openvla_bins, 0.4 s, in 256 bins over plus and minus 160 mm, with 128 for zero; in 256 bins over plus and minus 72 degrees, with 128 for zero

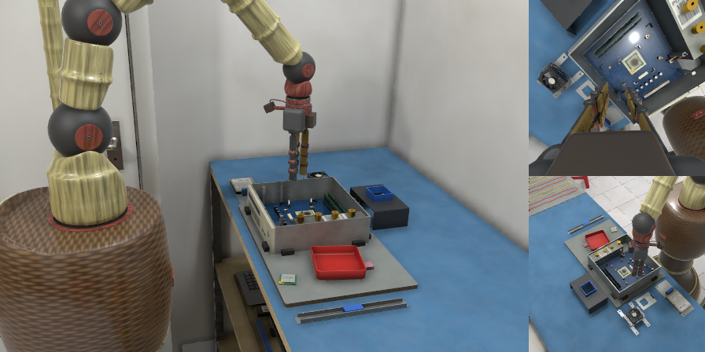R 85 -16 1491, -1 92 39, -38 36 -85, 35. Camera 686, 1 -92 -39

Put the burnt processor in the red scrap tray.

148 171 100 129 80 107 68
